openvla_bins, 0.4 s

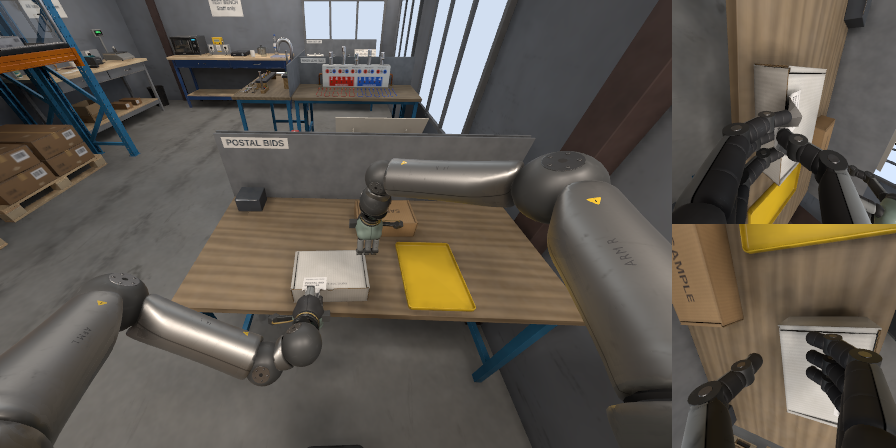R 95 53 788, -1 48 88, 3 88 -48, 50, tips 0 -34 145, 23 33 147, 0 33 147, -23 33 146. L -69 216 694, -2 -7 100, -1 -100 -7, 0, tips 0 1 142, 23 -1 145, 0 -15 146, -23 -4 145. Base. Camera 744, 0 -75 -67

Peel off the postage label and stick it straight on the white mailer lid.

128 128 128 128 128 128 102 128 128 128 128 128 128 128 128 128 128 128 128 129 109 124 161 127 128 0 128 128 128 128 129 128 128 128 128 128 128 128 128 128 128
